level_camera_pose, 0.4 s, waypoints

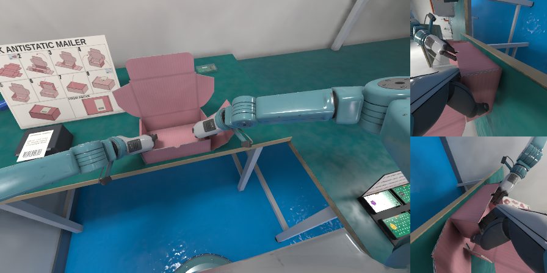R -2 497 413, -3 82 58, -98 10 -19, 0, tips 15 38 124, 21 50 125, 4 52 125. L -221 511 384, -21 67 71, -96 -2 -27, 18, tips 15 -27 124, 21 -60 126, 4 -60 125. Base. Head -14 52. Camera 547, 0 78 62, 100 0 0
R500624353497582558402510481000t500500500i500500500m500500500 L445628346479567571404498473018t500500500i500500500m500500500 B500500500 E500500

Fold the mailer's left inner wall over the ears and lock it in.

R500625353497582558402510481000t506531484i498478488m500493496 L444627346489567574402505481010t500499501i500508500m500509500
